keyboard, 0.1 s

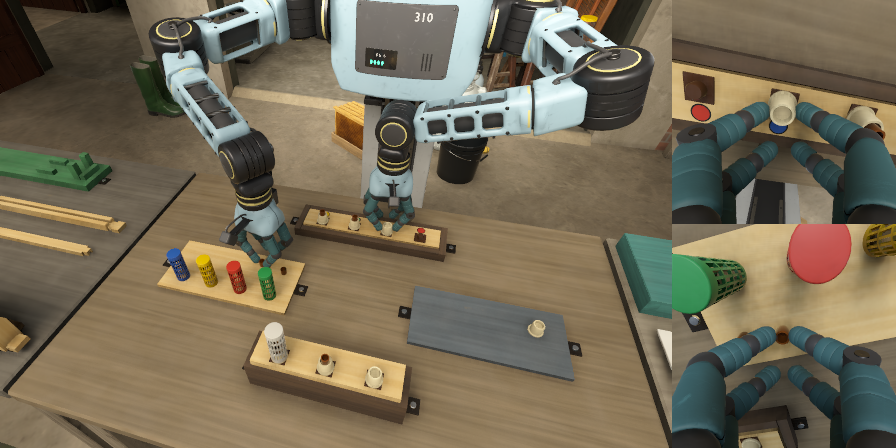R -141 554 497, 0 100 0, -89 0 46, 9, tips 19 -14 131, 19 12 131, -19 11 130, -19 -11 130. L 102 554 591, 0 100 0, -100 0 7, 18, tips 19 16 131, 19 -19 131, -19 -13 130, -19 14 130. Base. Camera 598, -1 69 72, 100 1 0

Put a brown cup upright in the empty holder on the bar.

R> d2 r5 w1 x9 L> a1 r4 z15 thumb 0 8 0 index 0 -7 0 middle 0 -7 1 ring 0 6 1
